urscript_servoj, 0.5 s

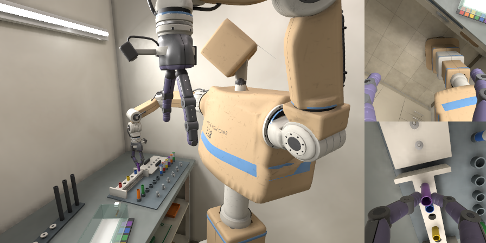R joints 92 69 -119 80 -64 7 -23, 333 -541 101, -1 3 -100, -58 81 3, 9, tips 0 -12 146, 0 14 146. L joints 167 6 -146 83 -85 78 -142, 328 243 554, 0 0 -100, 0 -100 0, 126, tips 0 75 146, 0 -74 147. Torso joints 649. Base. Camera 430 564 646, -32 -91 -25, -94 33 -1
servoj([1.6107, 1.1967, -2.0753, 1.3971, -1.1120, 0.1192, -0.4029]) # right
rq_move(236) # right
set_thumb([0.000, -0.012, 0.146]) # right
set_index([0.000, 0.014, 0.146]) # right
servoj([2.9095, 0.1012, -2.5473, 1.4472, -1.4820, 1.3578, -2.4838]) # left
rq_move(0) # left
set_thumb([0.000, 0.075, 0.146]) # left
set_index([0.000, -0.074, 0.147]) # left
set_torso([0.649])
set_base([0.000, 0.000, 0.0000])

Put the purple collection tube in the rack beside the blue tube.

servoj([1.5193, 1.1617, -2.0801, 1.3431, -1.0202, 0.1253, -0.4061]) # right
rq_move(255) # right
set_thumb([0.000, 0.003, 0.138]) # right
set_index([0.000, -0.011, 0.135]) # right
set_base([0.000, 0.000, -0.0002])
